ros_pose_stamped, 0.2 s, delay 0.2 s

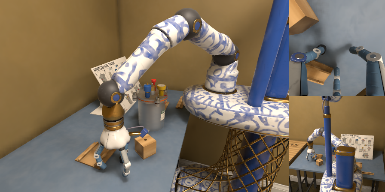R 380 489 33, -2 0 -100, 8 100 0, 75, tips 0 -45 147, 39 22 146, -39 23 147. Base. Camera 158 861 453, 30 -87 -38, -94 -33 0
pose: {position: {x: 0.3798, y: 0.4895, z: 0.0335}, orientation: {x: -0.040, y: -0.999, z: 0.000, w: 0.009}}
gripper: {position: 0.0747}
thumb: {thumb_x: 0.0000, thumb_y: -0.0453, thumb_z: 0.1468}
index: {index_x: 0.0394, index_y: 0.0225, index_z: 0.1463}
middle: {middle_x: -0.0394, middle_y: 0.0225, middle_z: 0.1467}
base: {forward: 0.0000, left: 0.0000, turn_left: 0.000}

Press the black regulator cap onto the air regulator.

pose: {position: {x: 0.3788, y: 0.4899, z: 0.0292}, orientation: {x: -0.040, y: -0.999, z: -0.002, w: 0.007}}
gripper: {position: 0.0751}
thumb: {thumb_x: 0.0000, thumb_y: -0.0452, thumb_z: 0.1476}
index: {index_x: 0.0397, index_y: 0.0226, index_z: 0.1463}
middle: {middle_x: -0.0399, middle_y: 0.0228, middle_z: 0.1465}
